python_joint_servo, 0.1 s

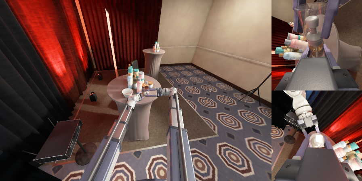R joints 25 132 120 79 -97 -129, 716 -226 166, 31 93 -19, 79 -14 59, 45. L joints -25 83 111 16 -27 -75, 770 -195 107, 75 -49 -44, -61 -25 -75, 44. Torso joints 793. Camera 48 -15 691, 80 -13 -58, -16 -99 0
right.servo_j([0.438, 0.132, 0.120, 1.376, -1.686, -2.244])
right.gripper.move(0.045)
left.servo_j([-0.431, 0.083, 0.111, 0.283, -0.479, -1.316])
left.gripper.move(0.044)
torso.move(0.793)

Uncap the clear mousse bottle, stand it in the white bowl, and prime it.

right.servo_j([0.461, 0.131, 0.120, 1.414, -1.712, -2.228])
right.gripper.move(0.035)
left.servo_j([-0.426, 0.086, 0.114, 0.243, -0.496, -1.319])
left.gripper.move(0.038)
